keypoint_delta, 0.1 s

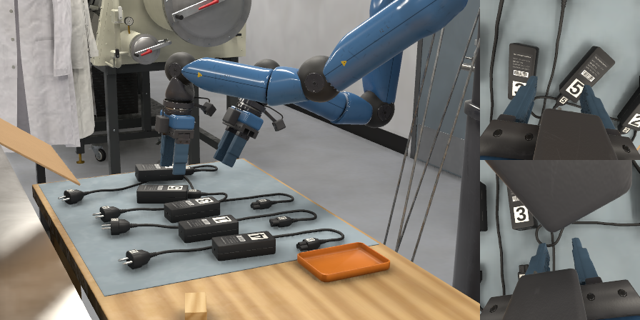R -37 492 1702, -45 86 -24, -46 0 89, 37. L -156 490 1641, -11 99 -6, -45 0 89, 66. Base. Camera 1445, 0 28 96, 100 0 0

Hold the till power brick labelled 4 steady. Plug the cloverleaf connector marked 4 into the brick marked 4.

R500500500 L500500500 B470532528
